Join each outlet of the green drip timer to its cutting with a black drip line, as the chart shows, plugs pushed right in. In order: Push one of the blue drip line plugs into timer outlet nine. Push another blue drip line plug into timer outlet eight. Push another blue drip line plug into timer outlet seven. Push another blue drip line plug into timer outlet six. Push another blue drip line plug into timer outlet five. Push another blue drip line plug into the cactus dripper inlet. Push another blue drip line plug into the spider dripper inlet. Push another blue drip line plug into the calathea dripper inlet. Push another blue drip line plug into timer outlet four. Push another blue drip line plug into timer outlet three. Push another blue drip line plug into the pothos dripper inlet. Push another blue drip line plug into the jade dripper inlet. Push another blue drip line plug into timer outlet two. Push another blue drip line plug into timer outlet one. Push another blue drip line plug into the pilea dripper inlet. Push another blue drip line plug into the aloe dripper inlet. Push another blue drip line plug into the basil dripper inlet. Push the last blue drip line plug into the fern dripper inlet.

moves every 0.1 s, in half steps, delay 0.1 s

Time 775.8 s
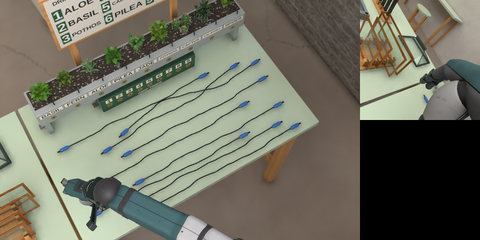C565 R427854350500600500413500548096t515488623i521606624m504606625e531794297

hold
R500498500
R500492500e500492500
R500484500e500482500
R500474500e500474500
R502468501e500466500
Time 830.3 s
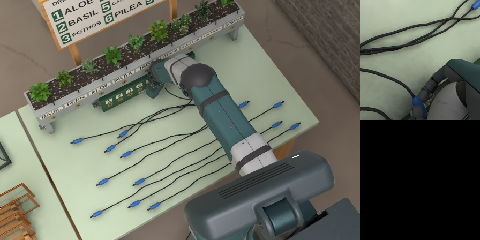C565 R481912478530572563436564457003t518533607i519556609m506546563e511788412

R490498517
R488498516i505480485
R491496520
R493492523
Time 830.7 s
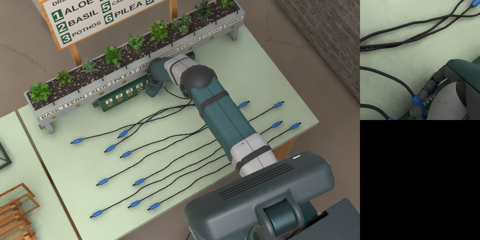C565 R480913479530572562437564456003t519533607i519556609m506546563e510789412

R493496519
R491498515
R493498510t501516490i504481487
R497496505
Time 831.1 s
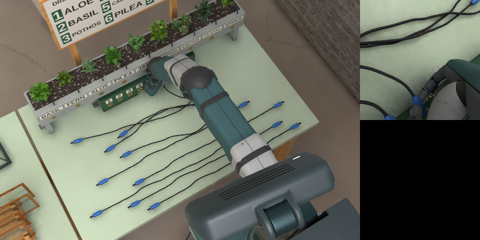C565 R480913480530572562437564456003t519533607i519556609m506546563e511791412

R500496504
hold
R498496504
hold
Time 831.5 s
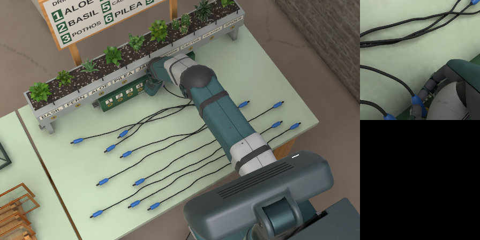C565 R480912480530572563437564457003t519533607i519556609m506546563e511790412

Rt500514493i503484490
R500498504t500505497i501493496
R500498504500500500500t500499500i500501500
R499500502t500496501i500503500
R501498498t500494501i500505500
R503488484501504503500t498490500i499512499m500499505
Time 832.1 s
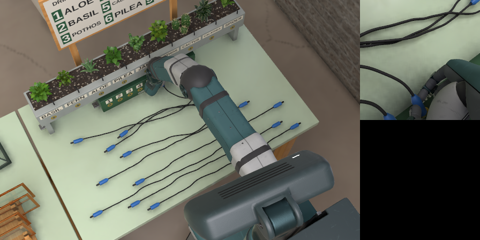C565 R480912480530572563437564456008t519530607i519559609m506546563e511789412

R508472469502510505500t498494499i499510499m500498507
R526454459506524512500t499499499i499506499m500498507
R550440455506536516500t499503499i499500499m500499506
R574434460506546520500m500500505
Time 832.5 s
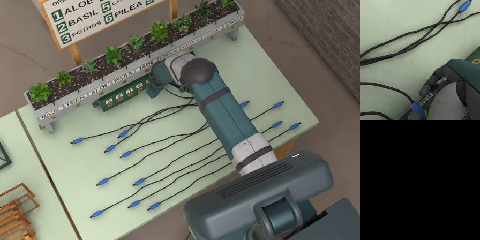C565 R483905474533572561428561466016t518525607i518568608m506543570e511779411

R590436469505552522500
R601444479507556523500
R607452484507556523500
R610462488507558523500
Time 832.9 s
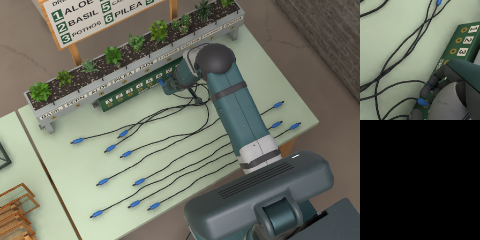C565 R505891466543576549411546505014t517527606i517567608m506544574e523756409

R611474490506558525500
R613488491509558524500
R612502493509558524500
R611516495510556525500
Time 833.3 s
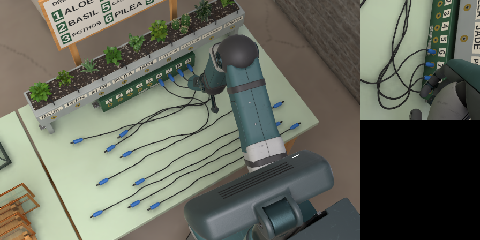C565 R528888463546582534415528545014t517527606i517567608m506544574e536751410

R606530495510556525500
R599538496511552523500
R588544495510546520500
R574548497511538519500
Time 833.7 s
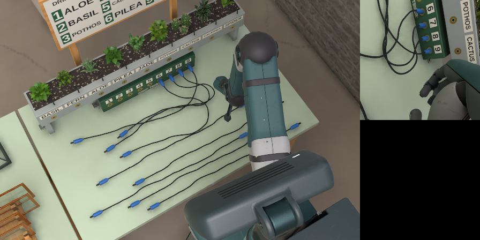C565 R545895461542587525432512573014t517527606i517567608m506544574e545755415

R563550499510534516500
R547554500509526513500
R532552502506520510500
R516534503504510506500
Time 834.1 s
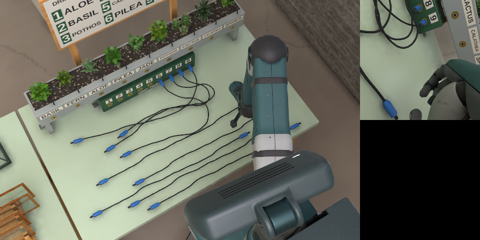C565 R556906461537590522450500587014t517527606i517567608m506544574e554767420

R506514501
hold
hold
R497528496502496496500
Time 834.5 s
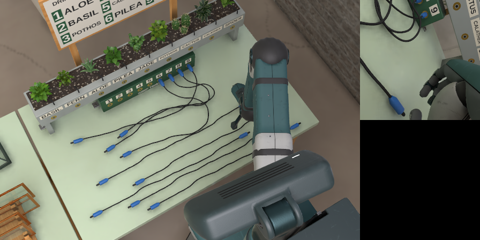C565 R558909461536591521453498588014t517527606i517567608m506544574e555772422

R494556495503494495500
R495560496503494495500
R498542499
R499522497
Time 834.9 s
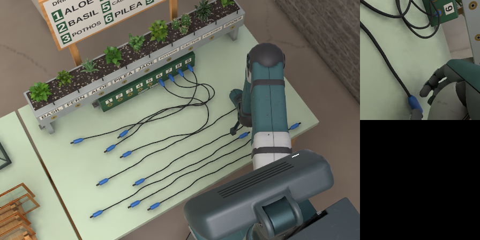C565 R557919460538589524450499586014t517527606i517567608m506544574e555781423

hold
R499504497500500500500t500499500
Rt500501500i500498500m500500499
Rt501504499i501495499m500500497
Rt502511497i502489496
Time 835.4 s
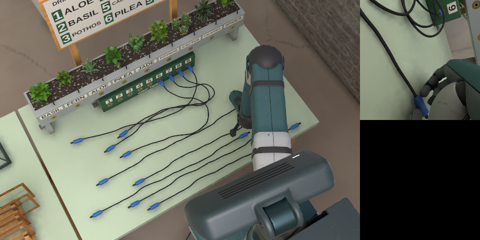C565 R557920460538589525450498586013t516527606i517567607m506544573e555784424

Rt502517493i503484492m500500497
Rt503516493i503486493m500500497
R500500500t502514495i502488495m500500497
Rm500500497
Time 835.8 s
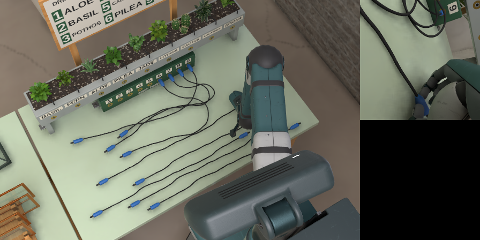C565 R557920460538589524449498586002t518534604i520560605m506544569e555784424

R500498500t502514493i502486494m500500497
R500478500499498497500t502515492i503485492m500500497
R497454501496494494500t502516491i503484491m500500497
R488426501493484488500t501513493i503487493m500500497
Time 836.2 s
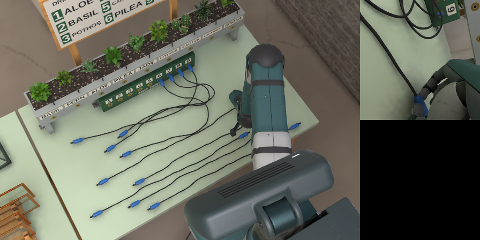C565 R557916460539589524447500585001t518535606i519559607m506544565e554779423

R481410502487474481500t500509495i501491495
R475406501483464474500t500507496i499492496m500501498
R469410501483456470500t501508495i498490494
R462424502483452470500t502511494i501489493
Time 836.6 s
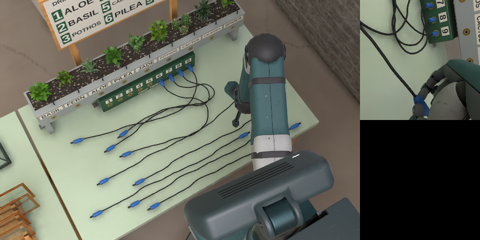C565 R553899461547585525433515572001t517535606i518559607m506544563e551763419

R453438502482450472500t503513493i503487492
R442454501482450474500t502514492i503486491
R433468502482450476500t502516491i503484490
R425482500486448478500
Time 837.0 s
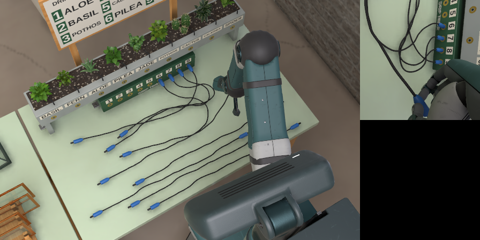C565 R543887461552578534417538541001t518535605i519558607m506545562e545749411

R419492499488446479500t502517491i503484490
R412504498487446481500
R406514498489448481500
R403526494492452485500
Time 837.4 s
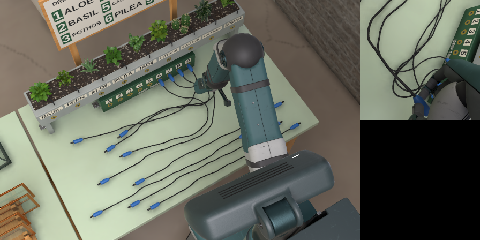C565 R523886462547574548416555499001t518536605i518558607m506545562e532749408

R402536491493458488500
R401548489495462491500
R400556486496466494500
R399564485498468495500
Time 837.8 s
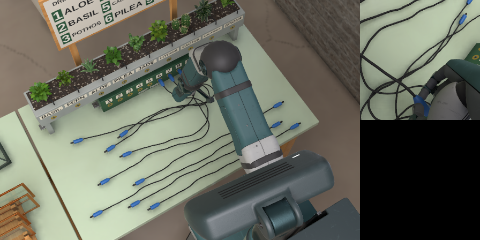C565 R503896461538573557425560473001t518536605i518558607m506545562e519759408

R398568487498472495500
R400568497499476497500
R406562511499480497500
R426542529
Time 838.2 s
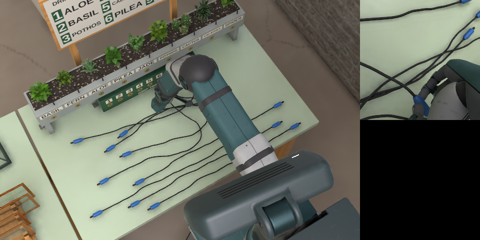C565 R482910461529573562433562459001t518536605i518558607m506545562e508775408

R449520542500496500500
R472504536
R486500520
R494498508t502515492
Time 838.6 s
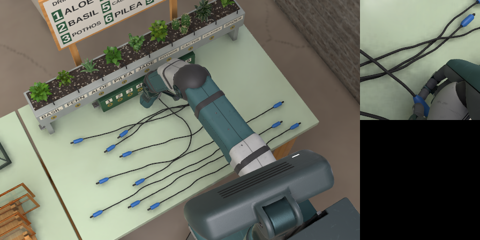C565 R475912468528573563434562458001t518536605i518558607m506545562e506783408

Rt501511495i503488493m500501500
Rt501506497i502491495m500501499
R500500500
Rt502506498m500500501
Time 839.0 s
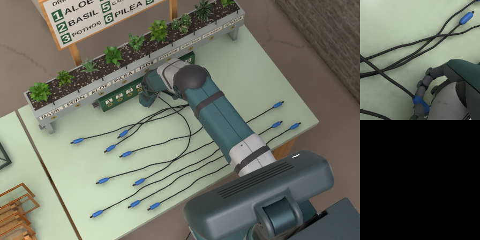C565 R475912469528573563434562458001t517536605i522558608m506546562e506783408

R499500502501506503500
R497500505501516507500
R498498510501524512500
R497498512503528512500
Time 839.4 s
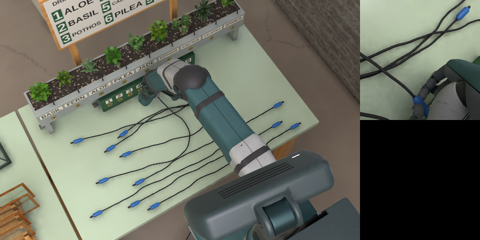C565 R475912469530573561429560464002t517535606i519558607m506545563e506784408

R498498510502522510500
R498500504500510504500
hold
hold
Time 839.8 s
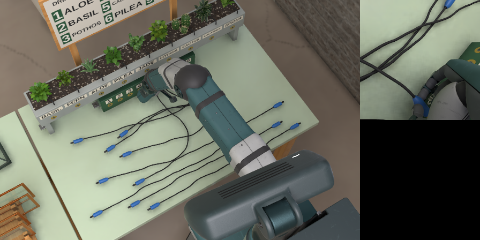C565 R474912471533575558421556473002t517535606i519558607m506545563e507784409

hold
R501498498496494494500
R499498497494488490500
R496498503494490493500
R494500508497496496500
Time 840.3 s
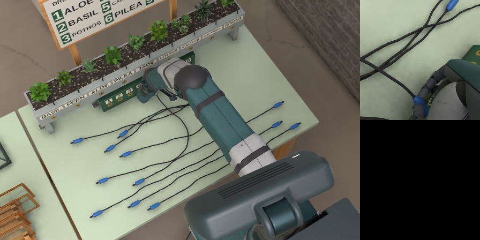C565 R474912471534575557425558469002t517535606i519558607m506545563e507784409

R494500513
R494500513
R495498511
Rt500510496i501490494
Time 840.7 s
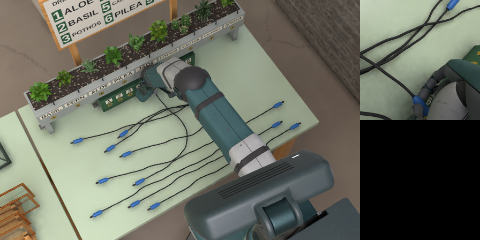C565 R473912472534575557426559466002t518535606i519558607m506545563e506787409

R498498508t500511495i502489493
Rt500513494i503487492
R497496505t500515492i503485489
R501496498t500517491i503483488
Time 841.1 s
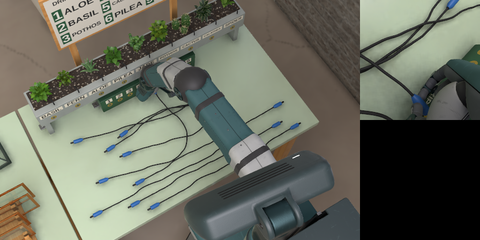C565 R473912473534575557426559466001t519535606i518558607m506545563e507787409

R507498490
R511500481t500515492i503484489
R513500477t500511495i502487492m500500499
R508498484t500506497i502491494
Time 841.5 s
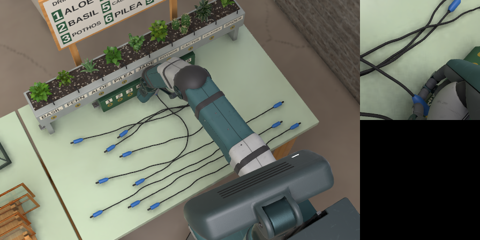C565 R474912471534575557426559467001t518536606i519558607m506545563e507785409

Rt500506498
hold
hold
R498502510499506502500
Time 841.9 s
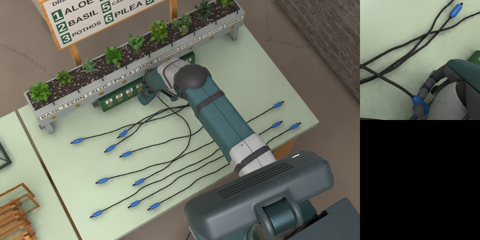C565 R475912469534575557426558467002t517535606i520558607m506545562e506783408

R495504515500512504500
R496504514500510504500
hold
hold
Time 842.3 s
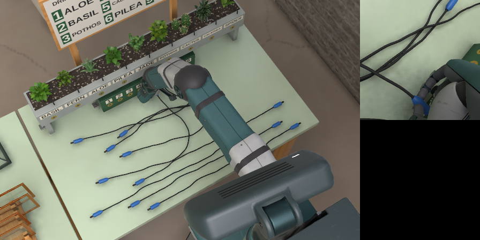C565 R475912471535576555423557471002t517535606i520558607m506545562e507785409

hold
R499498497
hold
R496498503
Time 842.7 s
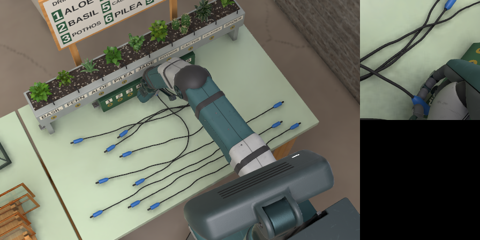C565 R474912471535576555423557471002t517535606i520558607m506545562e507785409

R493500510
R491500514
R494498513
R496496509
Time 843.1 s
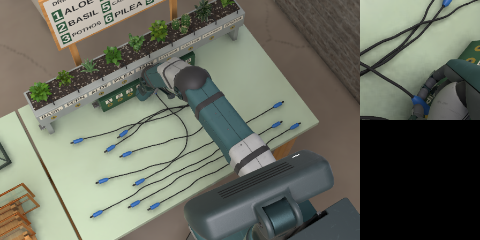C565 R473912472535576555423557471002t517535606i520558607m506545562e507786409

Rt501509496i501490493m500500501
Rt501511495i501488492
Rt501513494i502487491
R499496506t501515492i502485489
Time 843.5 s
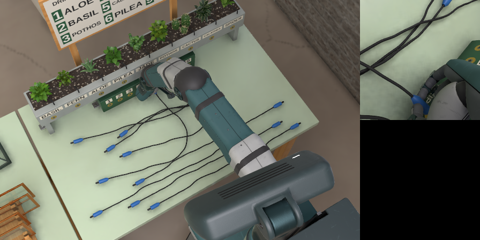C565 R473912473535576555423557471002t518535606i521558607m506545563e507787409

R504498497t501517491i501483488
R508498488
R512500479t501515493i503485489
R512500479t501510496i502488492m500500499
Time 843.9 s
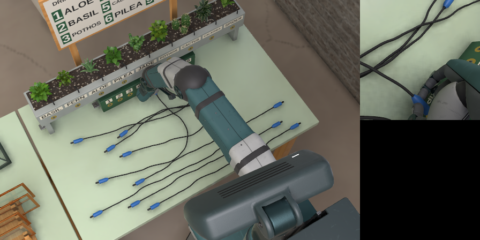C565 R474912471535576555423557471001t518536605i519558607m506545563e507785409

R507498486t500506498i501491494
hold
hold
hold
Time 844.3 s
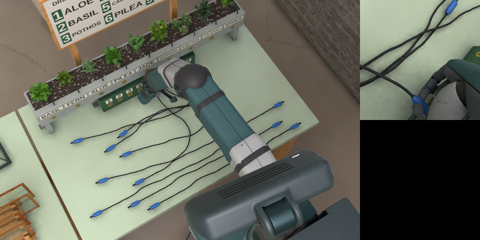C565 R475912469535576555423557471002t518535606i518558607m506545562e507783409

R496506509499498497500
R492508516497496496500
R494506513
Rm500500501
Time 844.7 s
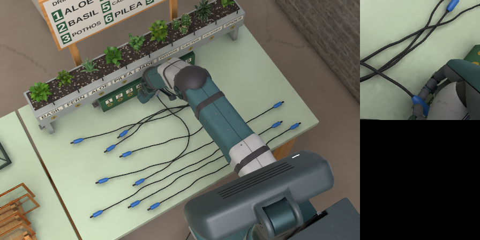C565 R474913471535576555424558469002t518535606i518558607m506545562e507786409

hold
hold
R499498502
R496498503
R496498505
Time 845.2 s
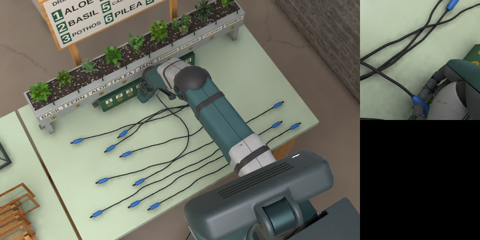C565 R474913471535576555424558469002t518535606i518558607m506545563e507786409

R494500508
R494498513
R493498514
R493496510t500508497
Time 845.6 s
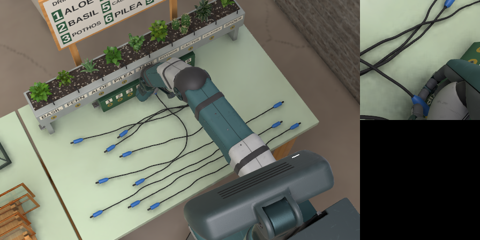C565 R473913472536576555424558469002t518535606i518558607m506545563e507787409

Rt499510495i502489493
Rt500513494i503488493
Rt500514493i503487492
R498500504t500517491i503485490
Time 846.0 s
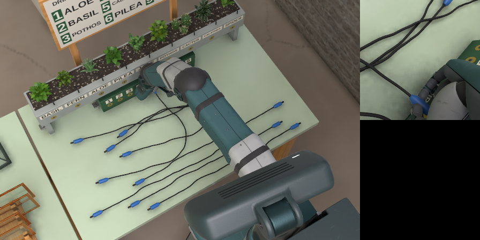C565 R473912473535576555424558469002t519534607i519557606m506545563e507788409

R496498509i504484489
R491498514
R488498516t500517491
R486496520
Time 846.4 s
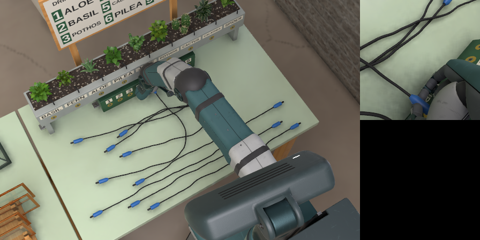C565 R472913474536576554424558469002t520535606i519557606m506545563e507790409

R488492521
R496494518
R492496516502502501500
R489500515t502518489i503485491
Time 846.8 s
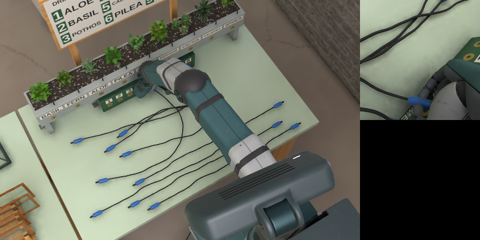C565 R471912476535576555425558469001t518535606i519557606m506545563e507791409

R493498510
R499496506
R500496504
hold
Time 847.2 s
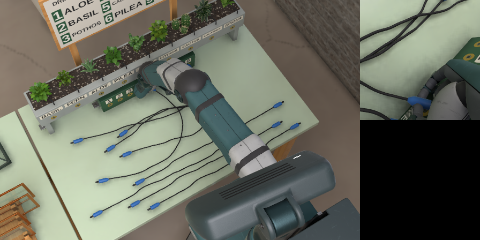C565 R471913475535575556424558469001t518535606i519557607m506545562e506790409

hold
hold
R497498505t501509495i501492496
R498498504500500500500t501500500i500499500
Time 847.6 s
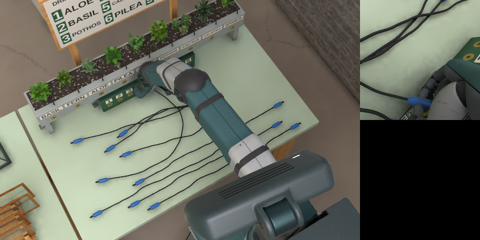C565 R471912475535576555424558469001t518535606i519557607m506545563e506790409

R499500502t500498500i500502500
R503500499500500500500t500496501i500504500
R506500492503492499500t500496500i500504500
R509502486504482495500i500503500
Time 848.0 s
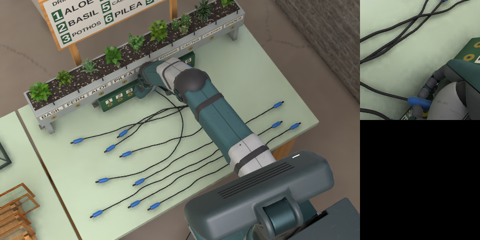C565 R471913475535575556424558469005t518532607i519560607m506545563e506789409

R510502483504478495500t500499499i500502500m500499503
R510504483504480495500i499502500m500498506
R507502490504488497500m500498507
Rm500499507
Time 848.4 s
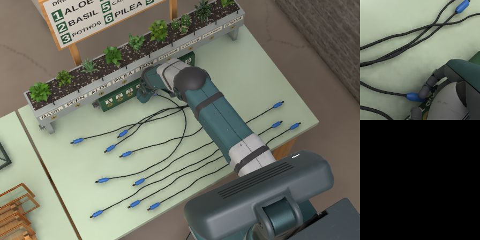C565 R473913472529572563431561461009t518530606i519563607m506544566e506786409

Rm500500505
Rm500500504
Rt500505500i500496501
R499500497
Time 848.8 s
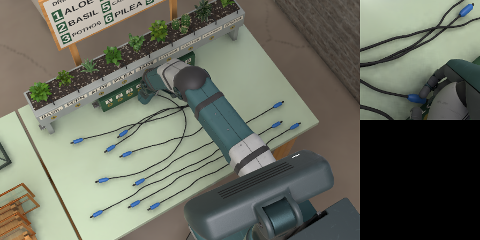C565 R473913472528572564432562460009t518530606i518564607m506543573e506786409

R500500496i501495500
Ri501495500
Rt500501500i501495500
Rt500501500i500495500
